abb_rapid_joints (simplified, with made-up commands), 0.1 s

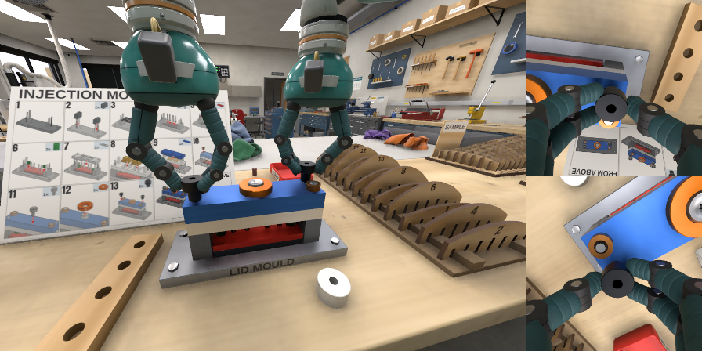R joints 93 35 -67 85 -90 94 168, 480 -29 992, 1 1 -100, 16 99 1, 17, tips 0 -17 145, 12 18 146, -12 17 146. L joints 89 57 -69 115 -85 91 -170, 394 129 994, 0 0 -100, -39 92 0, 17, tips 0 17 145, 12 -17 146, -12 -18 147. Torso joints 484. Base. Head 7 22. Camera 200 11 1079, 92 11 -37, 12 -99 0
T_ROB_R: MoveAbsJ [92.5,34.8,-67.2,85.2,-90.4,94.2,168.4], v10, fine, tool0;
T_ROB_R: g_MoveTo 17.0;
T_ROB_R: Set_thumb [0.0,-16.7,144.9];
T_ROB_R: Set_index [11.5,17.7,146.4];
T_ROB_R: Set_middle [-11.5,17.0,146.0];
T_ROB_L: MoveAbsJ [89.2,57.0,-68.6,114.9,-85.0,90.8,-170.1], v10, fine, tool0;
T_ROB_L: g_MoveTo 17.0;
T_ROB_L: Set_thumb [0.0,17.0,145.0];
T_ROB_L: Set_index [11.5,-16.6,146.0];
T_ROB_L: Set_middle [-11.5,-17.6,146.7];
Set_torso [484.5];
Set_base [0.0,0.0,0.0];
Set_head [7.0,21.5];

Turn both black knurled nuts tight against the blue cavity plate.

T_ROB_R: MoveAbsJ [92.5,34.8,-67.2,85.2,-90.4,94.2,167.3], v10, fine, tool0;
T_ROB_R: g_MoveTo 15.3;
T_ROB_R: Set_thumb [0.0,-17.7,144.9];
T_ROB_R: Set_index [11.5,18.7,146.3];
T_ROB_R: Set_middle [-11.5,18.0,146.0];
T_ROB_L: MoveAbsJ [89.2,57.0,-68.6,114.9,-85.0,90.8,-169.1], v10, fine, tool0;
T_ROB_L: g_MoveTo 15.3;
T_ROB_L: Set_thumb [0.0,18.0,145.0];
T_ROB_L: Set_index [11.5,-17.6,146.0];
T_ROB_L: Set_middle [-11.5,-18.6,146.7];
Set_head [7.0,21.6];
